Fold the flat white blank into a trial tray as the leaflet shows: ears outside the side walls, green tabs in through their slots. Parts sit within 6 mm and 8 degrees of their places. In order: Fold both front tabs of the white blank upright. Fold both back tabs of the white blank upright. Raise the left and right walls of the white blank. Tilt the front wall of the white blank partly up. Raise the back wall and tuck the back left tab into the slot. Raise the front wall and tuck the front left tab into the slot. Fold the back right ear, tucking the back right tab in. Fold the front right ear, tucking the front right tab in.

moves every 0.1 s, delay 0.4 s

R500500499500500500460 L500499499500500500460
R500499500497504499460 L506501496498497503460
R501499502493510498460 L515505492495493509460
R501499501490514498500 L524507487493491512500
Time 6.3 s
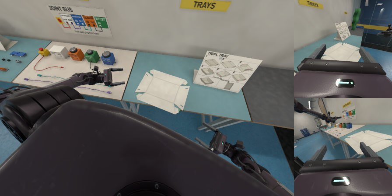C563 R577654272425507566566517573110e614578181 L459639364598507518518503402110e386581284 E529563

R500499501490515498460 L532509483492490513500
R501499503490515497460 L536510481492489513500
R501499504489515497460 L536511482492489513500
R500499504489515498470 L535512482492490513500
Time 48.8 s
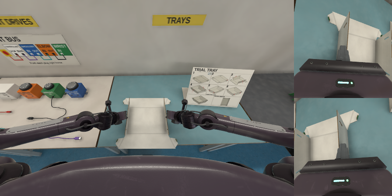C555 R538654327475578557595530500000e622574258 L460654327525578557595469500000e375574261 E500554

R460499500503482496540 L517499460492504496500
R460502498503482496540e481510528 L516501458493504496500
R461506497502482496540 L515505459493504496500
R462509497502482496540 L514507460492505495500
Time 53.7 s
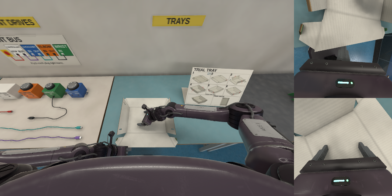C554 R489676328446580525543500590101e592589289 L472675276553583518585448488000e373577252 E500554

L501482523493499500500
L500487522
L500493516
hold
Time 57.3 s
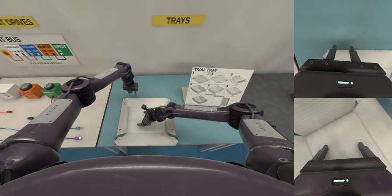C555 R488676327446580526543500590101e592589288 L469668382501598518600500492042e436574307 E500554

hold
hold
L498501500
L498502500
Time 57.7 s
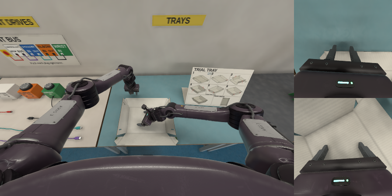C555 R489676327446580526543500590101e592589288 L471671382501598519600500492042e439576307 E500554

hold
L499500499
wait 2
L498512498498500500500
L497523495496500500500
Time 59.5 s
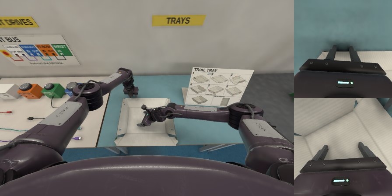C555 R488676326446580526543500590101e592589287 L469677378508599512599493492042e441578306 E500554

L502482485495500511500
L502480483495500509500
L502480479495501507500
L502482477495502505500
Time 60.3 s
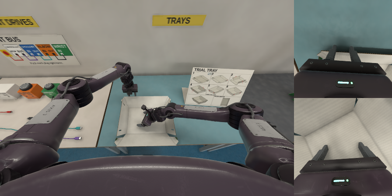C555 R488676326446580525542500591101e592589287 L469666373502600509600498501042e433574307 E500554

L500509505501501500500
L500517519506501500500
L500525526508500500500
L498527526508499500500
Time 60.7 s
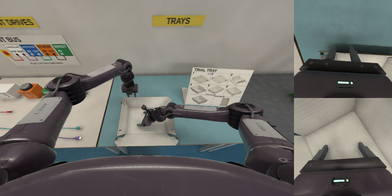C555 R489676326446580525541500591101e592589288 L469660367500600506600500500042e428570307 E500554

L486520516505494499500
L474512505502488498500
L467509500501485497500
L469509499501486497500
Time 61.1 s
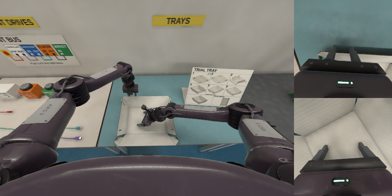C555 R488676326446580525541500591101e592589288 L469667374500599513600500500042e432573307 E500554

R505517500 L476508498500492499500
L484506497
L492497495
L498488491
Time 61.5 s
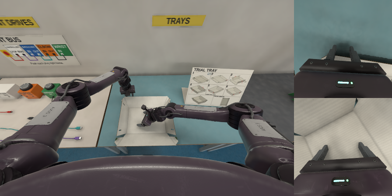C555 R488676326446580525542500591101e592589288 L460674378500599517599497515042e429577306 E500554

L501483489496500500500
L500484488491500500500
L501487486489500500500
L500490484490500500500
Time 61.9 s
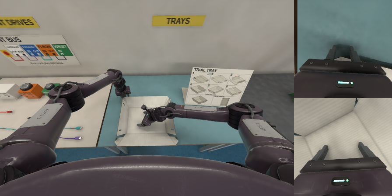C555 R488676327446580525542500591101e592589288 L453675377500599517598496522042e423578304 E500554

L500492482493500500500
L500495481496500500500
L499499485497496500500
L498501491498491500500
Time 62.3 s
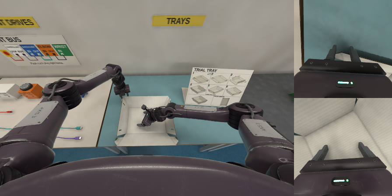C555 R489676326446580525541500591101e592589288 L453668372500600507597499523042e423574305 E500554

L498501494499489500500
L499500495499489500500
L499500495499489500500
L500500496499489500500
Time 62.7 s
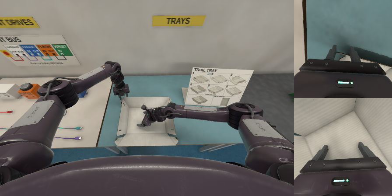C555 R489676326446580525541500591101e592589288 L453664366500600501596500528043e419573304 E500554

L501499496499490500500
L502499496500490500500
L502499497500492500500
L502500497499494499500
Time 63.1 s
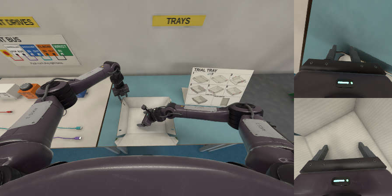C555 R489676326446580525541500591101e592589288 L452664365500600500591500542042e418574304 E500554

hold
L502501498
L502501499500499500500
hold
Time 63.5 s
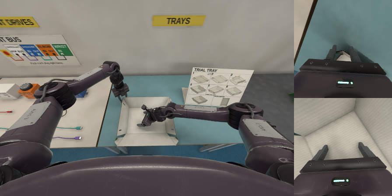C555 R489676326446580525541500591101e592589288 L452663364499600501584500554042e417574303 E500554

hold
L501501496
L499500494500499499500e494498499
Le496495501
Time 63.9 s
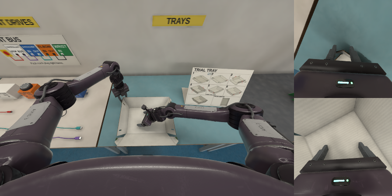C555 R489676326446580525541500591101e592589288 L452662364499600500582500557042e417574303 E500554

L500501497499498500500
L501501498499498500500
L501501498500499500500
L501501499500499500500
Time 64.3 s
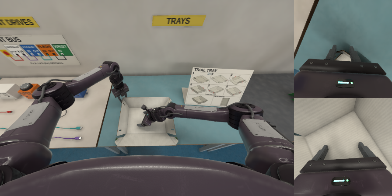C555 R489676326446580525541500591101e592589288 L452662363500600501582500557043e415574303 E500554

hold
hold
L502500498500499500500
L502499497500498500500
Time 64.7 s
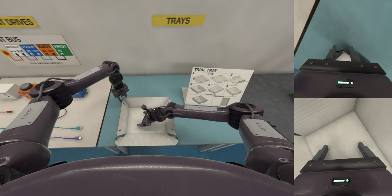C555 R489676326446580525541500591101e592589288 L452662362500600500581500559042e415572303 E500554

L503499497500497499500
L504498498499497499500
L506498498499497500500
L507498499500498500500e503495502
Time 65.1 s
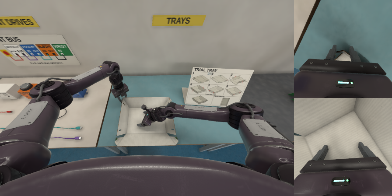C555 R489676326446580525541500591101e592589288 L452662362499600500580500560042e415572303 E500554

L508498499e503493503
L509498499e504494503
L509499500500502499500
L508499500500503499497
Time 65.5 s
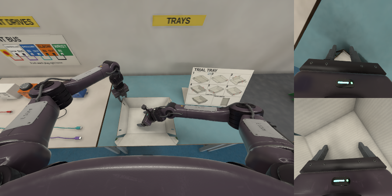C555 R489676326446580525541500591101e593589288 L453661361499600500577501564043e415573303 E500554

L507499500500502499508
hold
hold
hold
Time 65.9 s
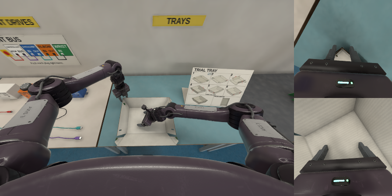C555 R489676327446580525542500591101e593589288 L454660361499600500577501564043e416570304 E500554

hold
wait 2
L502496502500500498512
L497491503e497492501
L488486494500501500500e484484496
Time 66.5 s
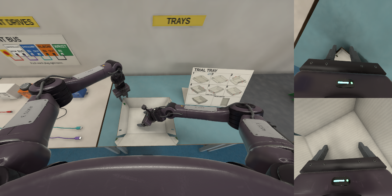C555 R489676326446580525542500591101e593589288 L455660361498600500578501563042e416570304 E500554

L485483480500502500500e472478491
L486486464500507500500e464477484
L491491452500512500488e465481481
L496496447499514500500e469487480
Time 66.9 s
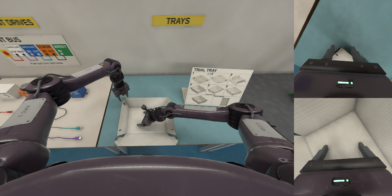C555 R488676327446580525541500591101e592589288 L453657361500600500578500562054e415568304 E500554

L499499447499514500500
L501502447499514500500
L502502448499515500500
L502504447499515500500
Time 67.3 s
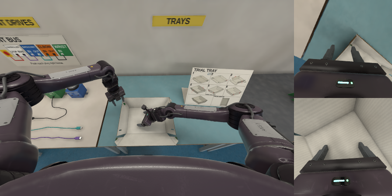C555 R489677327446580525542500591101e592589288 L449652344500600501586500552054e401560298 E500554

L503505447500514500500
L504507447500514500500e489501487
L505508448499515500500e492504490
L505511449499515500500e494507492
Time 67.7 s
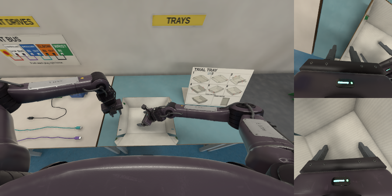C555 R489676327446580525542500591101e592589288 L449652321500600500595500531042e390558290 E500554

L504514450499514500500
L505520453500514500500
L505526457500514500500
L504526471500514500500
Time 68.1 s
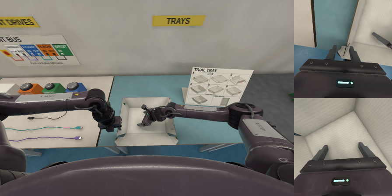C554 R489676327446580525542500591101e592589289 L450655297500600500600500509042e384559284 E500554

L503523486500513500500
L501514495499508500500
L500505498
hold
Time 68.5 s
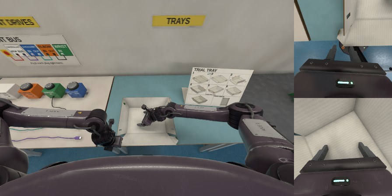C554 R489676327446580525542500591101e592589289 L452665277500600500599500487042e384566282 E500554

hold
hold
hold
L501499502
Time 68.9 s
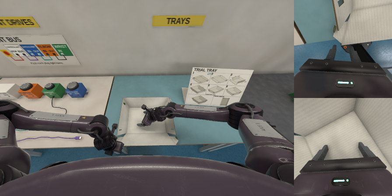C554 R489676327446580525542500591101e592589289 L452670275499600500597501478042e385570282 E500554

L502499502
hold
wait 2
L500515501
L500525503
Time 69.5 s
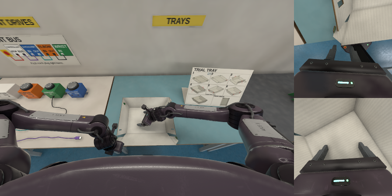C554 R489676327446580525542500591101e592589289 L453670275499600500598500478042e385570282 E500554

L500512505
L500492508
L500482510
L500481512
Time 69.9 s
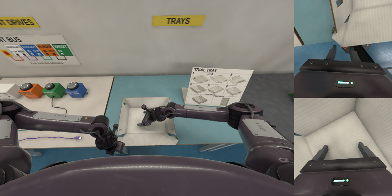C554 R489676327446580525542500591101e592589289 L453674275499600500598501478042e386571282 E500554

L500485514e499489504
L500487516e500490504
L500490519501500500500e500492503
L500493519501501500500e501494503
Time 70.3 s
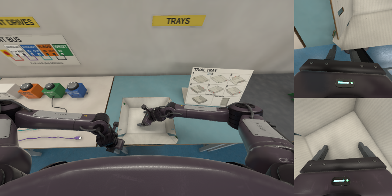C554 R489676327446580525542500591101e592589289 L453671279500600500597500478042e386571283 E500554

L499496515501505500500e501495502
L499498510500509500500
L499499507500510500500
L499499506501511500500
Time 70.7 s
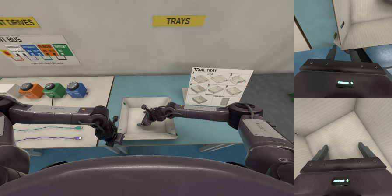C554 R489676328446580525542500591101e592589289 L453665285500600500597500477042e386566284 E500554

L499499506501511500500
L500498506500510500500
L501498506500510500500
L502498505501510500500
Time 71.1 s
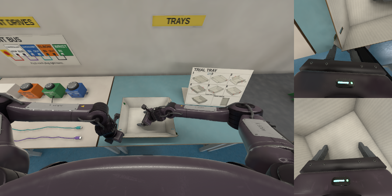C554 R489676328446580525542500591101e592589289 L453664288500600500593500464042e386564285 E500554

L502498504501508500500
L502498503500506499500
L502499503500504499500
hold
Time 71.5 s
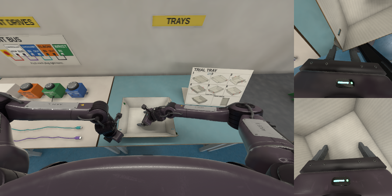C554 R489676327446580525542500591101e592589289 L452663289499600499586500450042e386564285 E500554

hold
L503498505501503500500
L503496507501506500500
L504496507501506500500
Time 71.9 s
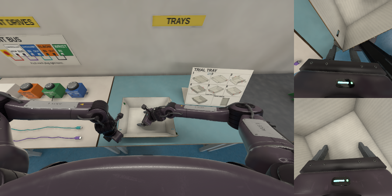C554 R489676327446580525542500591101e592589289 L453662289500600499582500443042e386563285 E500554

L504497505500504499500
L505497504500503499500
L506497503
L506497502
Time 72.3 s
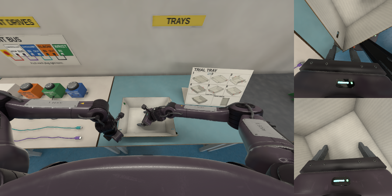C554 R489676327446580525542500591101e592589289 L453661290499600500579500439042e386563286 E500554

L506497502
L506498502501499499497
L507498502501498499509
hold
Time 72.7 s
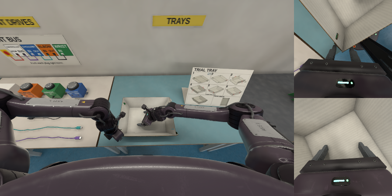C554 R489676327446580525542500591101e593589289 L454660291499600500577500436042e387562287 E500554

hold
hold
hold
hold
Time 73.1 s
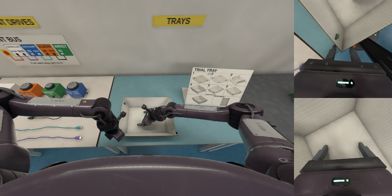C554 R489676327446580525542500591101e593589289 L455660291499600500578501437043e389562288 E500554

R504501498 L501495499500500499540
R505486499499501497460 L498490498500500499540
R504473503500501499460 L497486499500500500540
R507468505500500499460 L502482503501500500529
R513464510501501498500 L512482512503501497500e504489505
R519461516502502497500 L521485522506502495500
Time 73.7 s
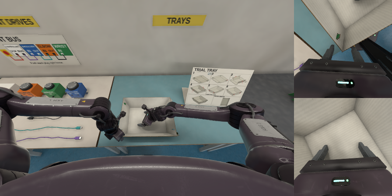C555 R490675326448582524542500591101e593588288 L455658290500600500578500437064e388562286 E500554

R524463522502502496460 L527492526507502495500
R528468525502502495460 L529497526506501495500
R532473528502502495460 L530501525506501494500
R534478528502502496460 L531504523507501494500
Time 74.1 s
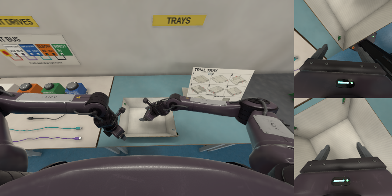C555 R494660330450583526544498590081e597582288 L458651294503600503577500437100e387558286 E500554

R536484529502503496460 L531507521508502494500
R539488530502503495471 L531509521507502493500
R540494529502502495500 L530511521507501493500
R540500529502502496500 L529514519507501494500e516512509
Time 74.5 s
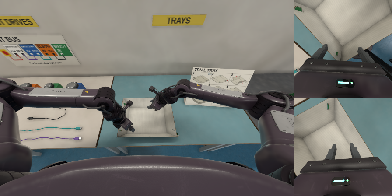C555 R507647341457585530546492588036e602572288 L470650305511599512576499435100e392558290 E500554

R541506528502503496500 L528516518507502494500e515512508
R541510527502503495500 L528518517507502494500
R540517523502502495500 L527520514507501494500
R537523520503502495500 L526522512507501494500
